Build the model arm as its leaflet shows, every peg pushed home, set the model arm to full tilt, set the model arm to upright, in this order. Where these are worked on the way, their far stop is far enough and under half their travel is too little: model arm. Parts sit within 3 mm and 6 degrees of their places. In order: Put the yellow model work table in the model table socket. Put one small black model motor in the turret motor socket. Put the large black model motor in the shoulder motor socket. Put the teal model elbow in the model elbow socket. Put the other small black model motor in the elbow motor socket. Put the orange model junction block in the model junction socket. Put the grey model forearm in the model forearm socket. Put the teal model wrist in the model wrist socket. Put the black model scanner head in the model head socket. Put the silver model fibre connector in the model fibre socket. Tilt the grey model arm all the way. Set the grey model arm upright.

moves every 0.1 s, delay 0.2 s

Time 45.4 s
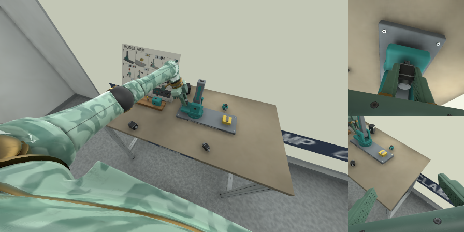C552 R626556246491550586587462532110e598482245 L513625372540590483537501593023e449568324 E521552

L500502497
L501501498
L502500499500500500500
L501500500
L500500500
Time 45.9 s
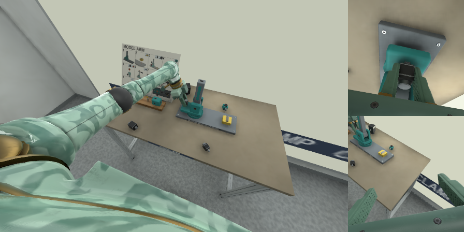C552 R626556246491550586587462532110e598482245 L513626371541590484537501593023e447569323 E521552

hold
L500500500
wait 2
L500502500500500500504
L500504500
L500506500
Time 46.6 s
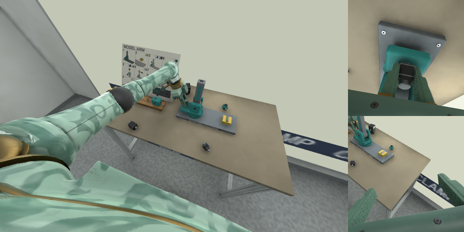C552 R626556246491550586587462532110e598482245 L513626372541590483537501593023e448568323 E521552

L500507500
L500508500
L500510500
L500511500
L500513500
